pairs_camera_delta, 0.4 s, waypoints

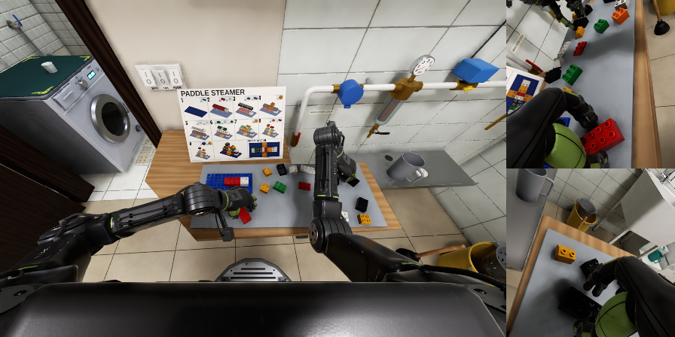R 337 28 684, 0 58 81, 95 25 -18, 41, tips 15 19 124, 24 75 125, 6 75 125, -10 40 66, -21 39 59. L -36 152 593, -1 58 82, -83 45 -33, 41, tips 15 -19 124, 24 -75 125, 6 -75 125, -10 -40 66, -21 -39 59. Base. Head 0 54. Camera 609, 0 -59 -81

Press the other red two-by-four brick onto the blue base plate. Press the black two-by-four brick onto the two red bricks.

R: position x=+0 y=+5 z=+7 rotation rx=-0.2 ry=-0.6 rz=-0.7 grip=+1 thumb thumb_x=+0 thumb_y=+0 thumb_z=+0 index index_x=+0 index_y=+1 index_z=+0 middle middle_x=+0 middle_y=+0 middle_z=+0 ring ring_x=+0 ring_y=+0 ring_z=+0 little little_x=+0 little_y=+0 little_z=-1 | L: position x=+0 y=+5 z=+6 rotation rx=-0.2 ry=+0.3 rz=+0.4 grip=-1 thumb thumb_x=+0 thumb_y=+0 thumb_z=+0 index index_x=+0 index_y=+0 index_z=+0 middle middle_x=+0 middle_y=+0 middle_z=-1 ring ring_x=+0 ring_y=+0 ring_z=+0 little little_x=+0 little_y=+1 little_z=+0 | base forward=+0 left=+0 turn_left=+0.0 | head pan=-0.2 tilt=-0.1
